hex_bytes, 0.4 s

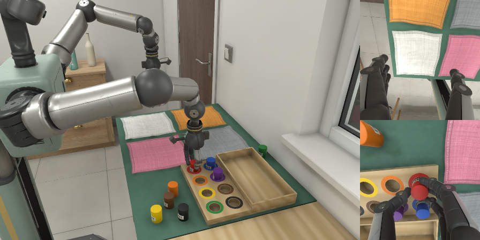R 42 661 906, 0 100 1, -27 -1 96, 32, tips 0 -26 145, 23 7 147, 0 24 146, -23 8 146. L -143 494 1333, 0 100 0, 27 0 -96, 126, tips 0 76 145, 23 -74 147, 0 -74 147, -23 -74 147. Base. Camera 721, -1 46 89, 100 2 0

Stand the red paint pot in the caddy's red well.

8097FD838800800800DD08007EB80780081080380080080080081080B800800800800800800000800800800800800800800800800800800800800800800
